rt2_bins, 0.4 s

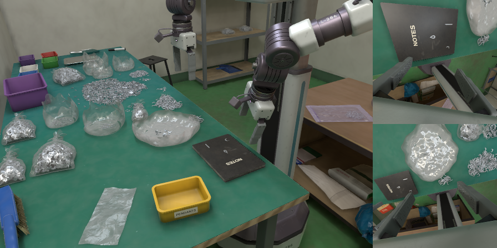R 377 12 979, 0 0 -100, 0 -100 0, 104. L 290 274 861, -4 -37 -93, -30 -88 37, 104. Camera 781 885 1303, -36 -79 -49, -90 44 -5

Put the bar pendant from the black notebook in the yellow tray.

0 128 128 128 128 128 128 0 144 69 128 129 109 48 0
